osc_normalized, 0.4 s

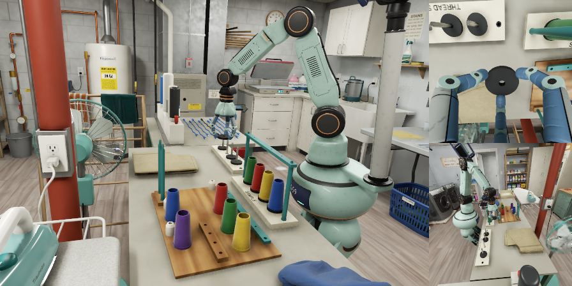R 310 -253 191, 0 1 -100, 51 86 1, 53, tips 0 -31 146, 31 19 147, -31 18 147. Base. Camera 683 919 525, -26 -92 -29, -97 25 5

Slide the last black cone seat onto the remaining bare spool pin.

[-0.232, -0.537, -0.026, 0.003, 0.003, 0.022, 0.47, 0.000, 0.000, 0.000, 0.000, 0.000, 0.000, 0.000, 0.000, 0.000, 0.000, 0.000, 0.000]
